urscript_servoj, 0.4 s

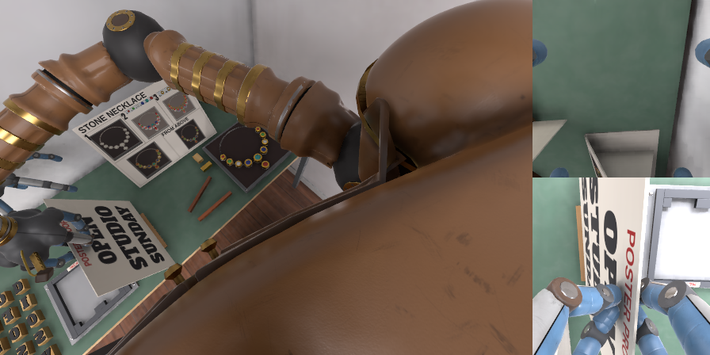R joints -16 92 -97 89 92 -83 52, 436 335 237, 0 0 -100, 59 80 0, 4, tips 0 -12 177, 13 1 178, 1 11 178, -15 -1 177. L joints 60 72 -84 84 82 -88 -111, 737 418 167, 2 -20 -98, 68 72 -14, 190, tips 0 105 179, 105 0 179, 0 -105 179, -105 0 179. Torso joints 448. Base. Camera 84 -31 809, 31 -25 -92, -61 -79 1
servoj([-0.2835, 1.5994, -1.6984, 1.5563, 1.5970, -1.4400, 0.9018]) # right
rq_move(250) # right
set_thumb([0.000, -0.012, 0.177]) # right
set_index([0.013, 0.001, 0.178]) # right
set_middle([0.001, 0.011, 0.178]) # right
set_ring([-0.015, -0.001, 0.177]) # right
servoj([1.0508, 1.2612, -1.4653, 1.4654, 1.4288, -1.5368, -1.9304]) # left
rq_move(7) # left
set_thumb([0.000, 0.105, 0.179]) # left
set_index([0.105, 0.000, 0.179]) # left
set_middle([0.000, -0.105, 0.179]) # left
set_ring([-0.105, 0.000, 0.179]) # left
set_torso([0.448])
set_base([0.000, 0.000, 0.0000])

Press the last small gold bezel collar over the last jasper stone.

servoj([-0.2363, 1.6122, -1.7006, 1.6154, 1.6013, -1.4295, 0.9112]) # right
rq_move(255) # right
set_thumb([0.002, 0.016, 0.155]) # right
set_index([-0.031, -0.003, 0.139]) # right
set_middle([-0.001, -0.034, 0.137]) # right
set_ring([0.024, 0.007, 0.144]) # right
servoj([1.0503, 1.2593, -1.4669, 1.4638, 1.4270, -1.5349, -1.9313]) # left
set_torso([0.450])
set_base([0.000, 0.000, 0.0003])
